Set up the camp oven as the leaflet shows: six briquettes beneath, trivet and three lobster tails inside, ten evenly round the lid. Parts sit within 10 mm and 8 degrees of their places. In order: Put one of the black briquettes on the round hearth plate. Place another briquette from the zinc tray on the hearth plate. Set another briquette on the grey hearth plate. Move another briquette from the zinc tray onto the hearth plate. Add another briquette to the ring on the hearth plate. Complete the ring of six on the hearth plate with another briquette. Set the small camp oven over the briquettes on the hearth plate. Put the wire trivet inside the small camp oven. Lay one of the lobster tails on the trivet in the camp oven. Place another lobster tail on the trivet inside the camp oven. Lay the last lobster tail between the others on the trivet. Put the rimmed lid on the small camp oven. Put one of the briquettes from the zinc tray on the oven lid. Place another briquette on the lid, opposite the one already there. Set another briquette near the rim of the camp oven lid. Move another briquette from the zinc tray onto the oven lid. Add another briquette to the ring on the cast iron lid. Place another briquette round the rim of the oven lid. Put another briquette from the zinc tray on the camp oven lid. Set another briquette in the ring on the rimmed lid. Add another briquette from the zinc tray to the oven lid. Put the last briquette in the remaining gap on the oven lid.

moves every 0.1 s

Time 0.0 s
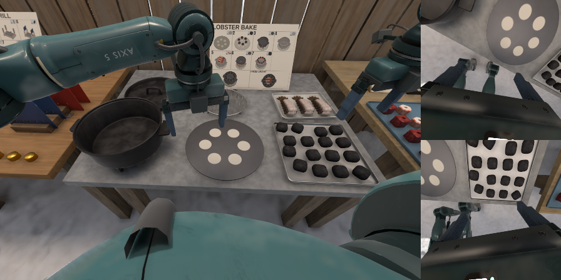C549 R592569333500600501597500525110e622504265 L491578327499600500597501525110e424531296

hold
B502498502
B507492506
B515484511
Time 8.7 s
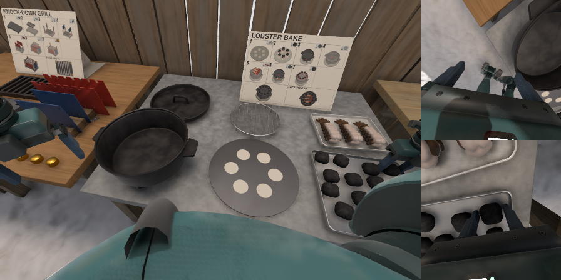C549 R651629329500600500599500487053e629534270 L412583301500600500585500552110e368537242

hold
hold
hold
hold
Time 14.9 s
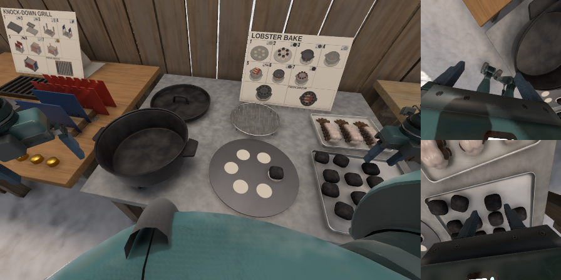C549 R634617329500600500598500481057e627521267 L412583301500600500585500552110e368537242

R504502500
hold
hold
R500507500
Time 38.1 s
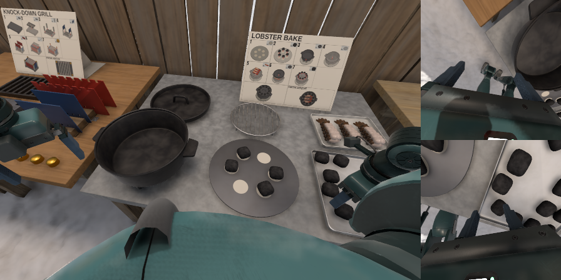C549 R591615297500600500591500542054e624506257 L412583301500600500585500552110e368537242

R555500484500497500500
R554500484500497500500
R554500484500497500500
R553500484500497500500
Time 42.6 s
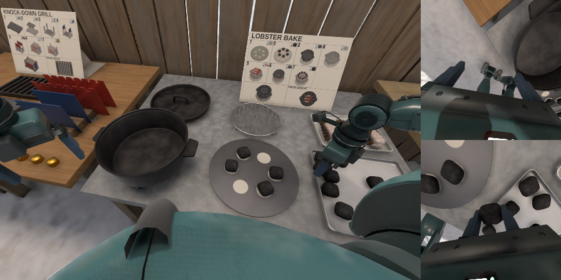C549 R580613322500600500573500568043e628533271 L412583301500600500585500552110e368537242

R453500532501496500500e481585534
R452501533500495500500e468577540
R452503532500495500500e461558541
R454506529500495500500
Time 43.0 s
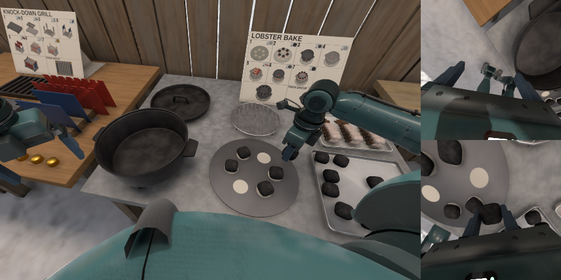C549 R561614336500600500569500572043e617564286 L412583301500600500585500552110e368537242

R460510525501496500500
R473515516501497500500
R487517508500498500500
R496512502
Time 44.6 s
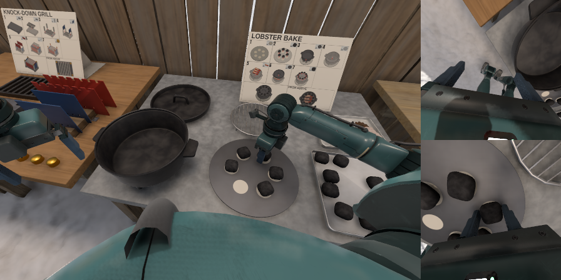C549 R548629343500600500565500576053e604577294 L412583301500600500585500552110e368537242

hold
hold
hold
hold
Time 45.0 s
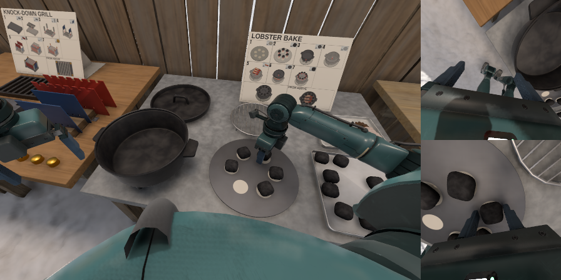C549 R548629343500600500565500576054e604577294 L412583301500600500585500552110e368537242

hold
hold
R501490500
R502479499
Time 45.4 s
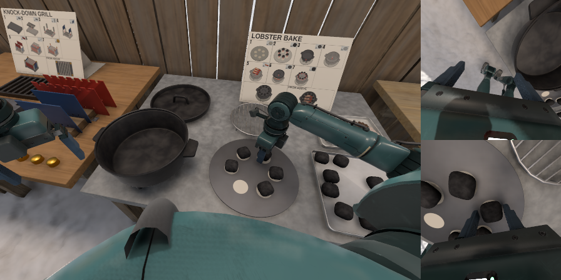C549 R548626343500600500566500576054e605576294 L412583301500600500585500552110e368537242

R509471492500499500500
R517470482500497500500
R528479472500496500500
R535489464500496500503
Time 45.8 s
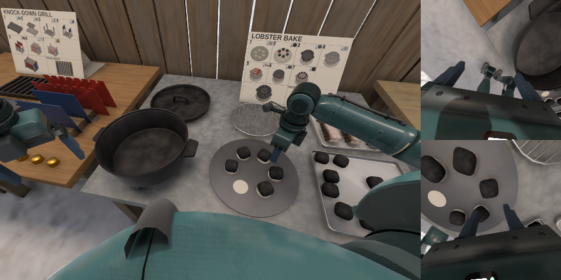C549 R557616334500600501562499578054e613568289 L412583301500600500585500552110e368537242

R539497460499496500500
R539499460499496500500
R539499460499496500500
R539499460500496500500
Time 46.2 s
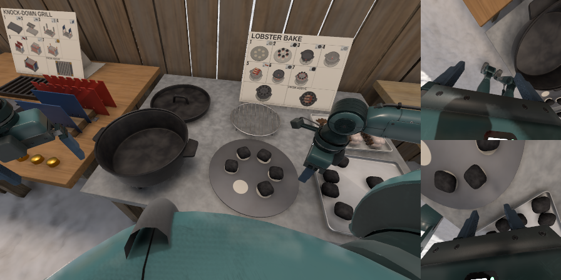C549 R573615318501600500557499582057e627541274 L412583301500600500585500552110e368537242

R539500460500496500500e499413473
R539500461500497501500e491426472
R537500464500497501500
R534501467500497500500
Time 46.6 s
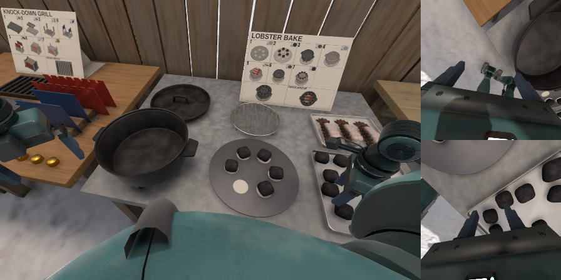C549 R589615301500600501553499585057e625509262 L412583301500600500585500552110e368537242

R525504475499497500500
R516507484
R508505493
R503502498
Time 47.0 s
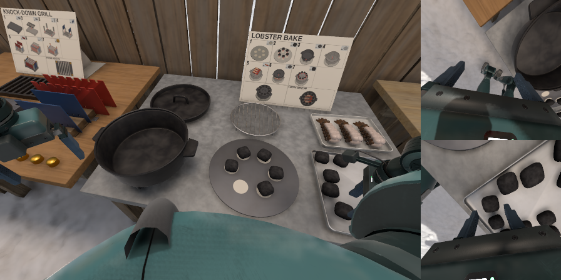C549 R595617295500600500551500586057e622502259 L412583301500600500585500552110e368537242

hold
hold
R499507500500499500500
R499515500
R499521500
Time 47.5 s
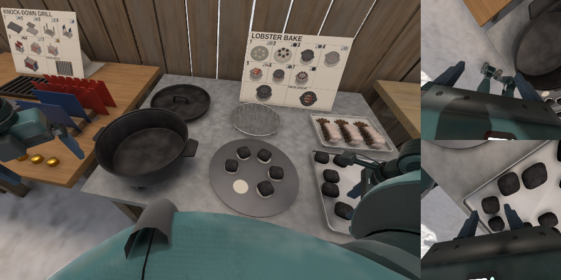C549 R595620295500600500550500587057e623505261 L412583301500600500585500552110e368537242

R500522500
R500519500
R499515500
R500508500
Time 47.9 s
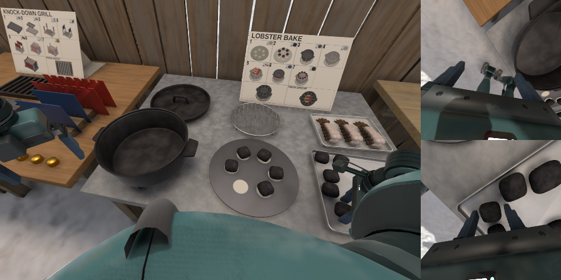C549 R595629295500600500550500586057e626513264 L412583301500600500585500552110e368537242

hold
R500500499
R499500499500500500476
hold
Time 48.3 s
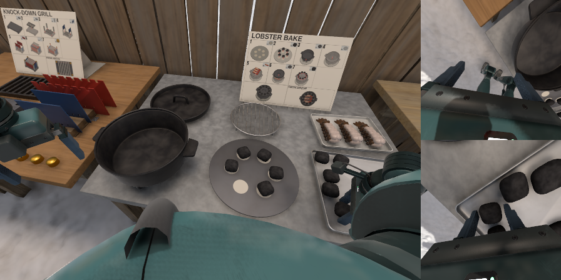C549 R595629295500600500550500586052e626513264 L412583301500600500585500552110e368537242

R500500500
hold
hold
hold
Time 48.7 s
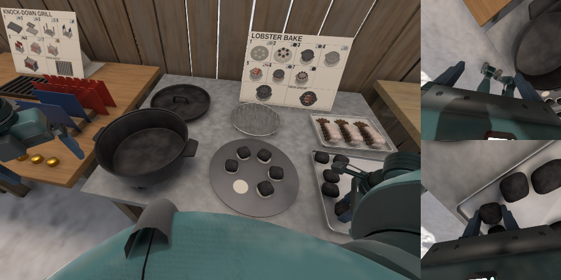C549 R595629295500600500550500586043e626513264 L412583301500600500585500552110e368537242

R500490501
R499478501
R494467502
R485464504500501500500
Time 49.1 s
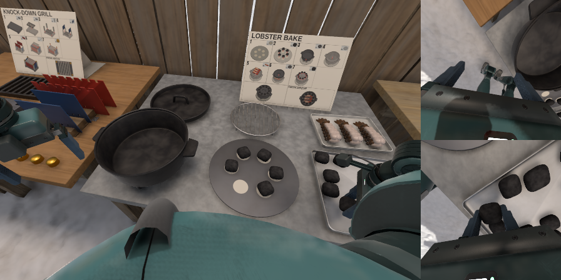C549 R593619296500600500550500586043e624506261 L412583301500600500585500552110e368537242

R469473509500503500500
R455486513500504500500
R447495515500503500500
R447499515500503500500
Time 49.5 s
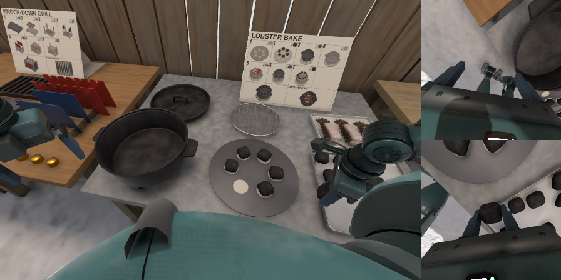C549 R574613301501600500554500584043e626514265 L412583301500600500585500552110e368537242

R449501515500504500500
R450501515501504500500
R450501515501504500500e479596533
R448500515500503500500e464584539
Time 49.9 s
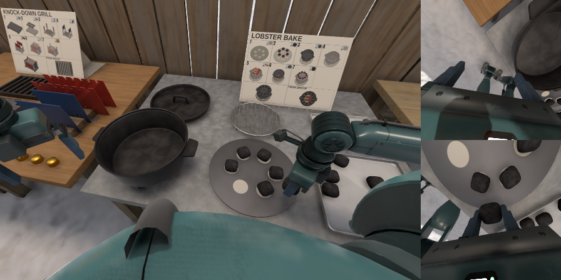C549 R553613307500600500560500580043e625553277 L412583301500600500585500552110e368537242

R445500516500503500500e452570543
R445502515500503500500e447553541
R449505514500503500500e452528539
R454509512500503500500e458512535
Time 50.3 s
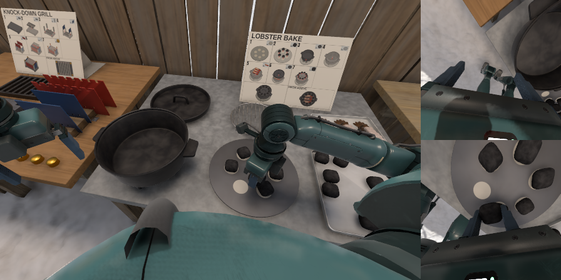C549 R531615314501600500564500577043e604576295 L412583301500600500585500552110e368537242

R468514508501503500500e473508520
R484516504
R495512501500501501500
R499506500
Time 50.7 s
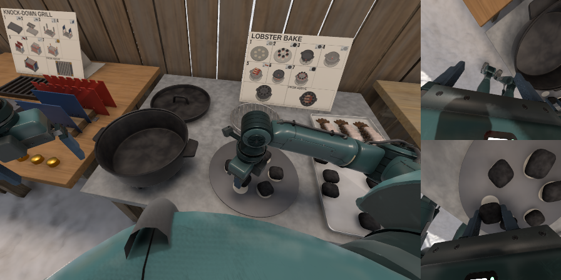C549 R524621315500600500566500576043e596579300 L412583301500600500585500552110e368537242

R500501500
hold
hold
hold
R500506500
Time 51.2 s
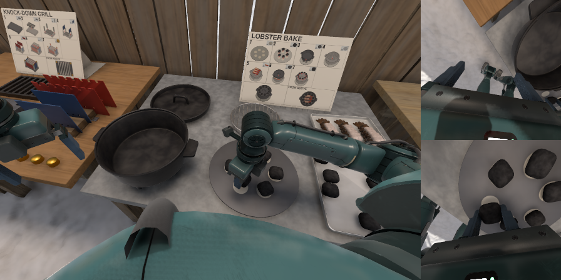C549 R524621316500600500566500576043e596579300 L412583301500600500585500552110e368537242

R499512500
R499516499
R499516499
R500513500
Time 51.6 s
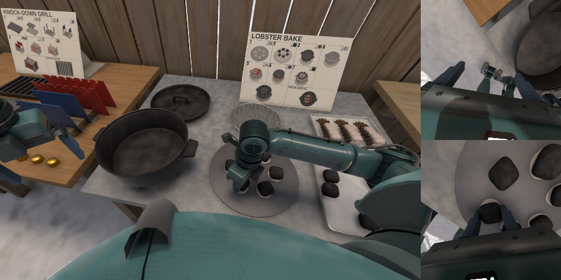C549 R524627315501600500566500576043e596581298 L412583301500600500585500552110e368537242

R500509500
R500506500
R500503500500500500511
hold
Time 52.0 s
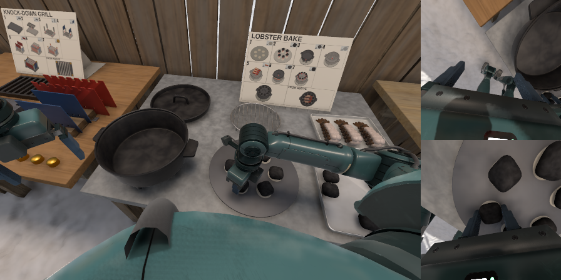C549 R524629315500600500565500576049e596581298 L412583301500600500585500552110e368537242

hold
hold
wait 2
R500491500 L500500510500495500500
R500481501500499500505 L499500521500491500494
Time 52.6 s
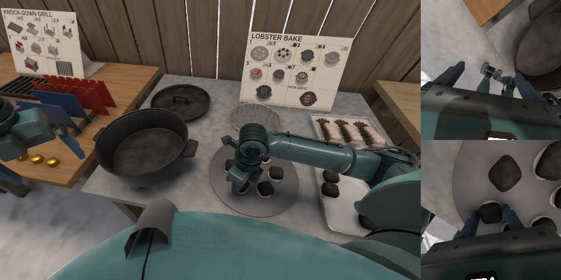C549 R524628315500600500565500576054e596581298 L412583303500600500584500554110e368537243

R499470502500497500500 L499500532500486500500
R497462502500494500512e496483517 L498500538500483500496
R493456503500490500500e494471526 L498500541500482500500
R489454506500488500508e490461531 L498500542500482500496
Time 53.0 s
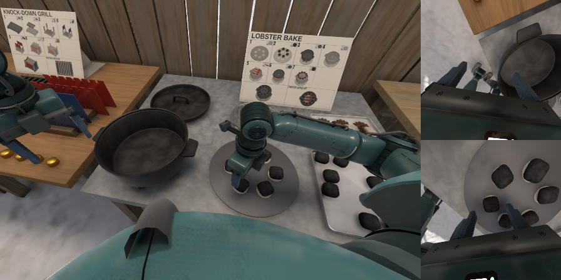C549 R522613316500600500559500581066e595573305 L411583318500600500569500572101e373537255

R483456509500488500500e485459531 L499501543501481500500
R476461512499488500507e477459530 L498503542501481500496
R468471516499488499500e469463529 L498507541501481500500
R461481520500488500508e462475524 L498512540500482500500
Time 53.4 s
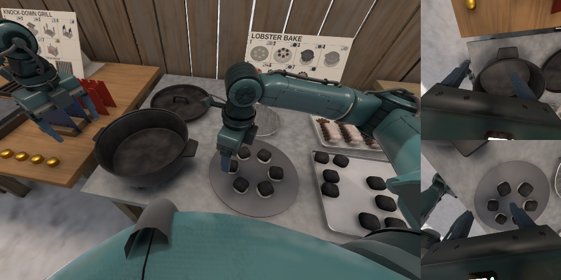C549 R512596321501600500543500590081e585556318 L411584336500600500547500588093e380537268

R457491522500488500500 L499519535500482500500
R456497522500489500503 L499525528501483500500
R459503521501489500500 L499526518501486500500
R464505518501490501500 L499521508501490500500
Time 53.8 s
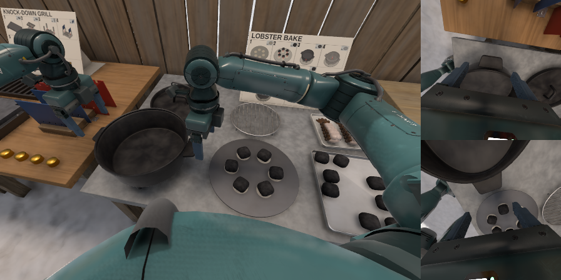C549 R494594330501600500527500596092e567553324 L410594347500600499524500597093e388541276

R474508513500493501500 L500511502501494500500
R484509508500495501500 L500504500
R493507504 L500500500
R498503502501499500500
